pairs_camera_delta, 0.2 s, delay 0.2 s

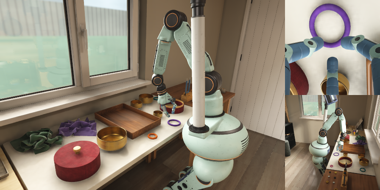R 179 123 1217, 34 88 33, -94 35 2, 30, tips 0 -23 146, 20 11 147, -20 12 147. Base. Camera 586, 2 -94 -33

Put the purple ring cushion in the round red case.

position x=-7 y=+42 z=+10 rotation rx=+0.5 ry=+0.3 rz=+0.6 grip=+1 thumb thumb_x=+0 thumb_y=+0 thumb_z=+1 index index_x=+0 index_y=+1 index_z=+0 middle middle_x=+0 middle_y=+0 middle_z=+1
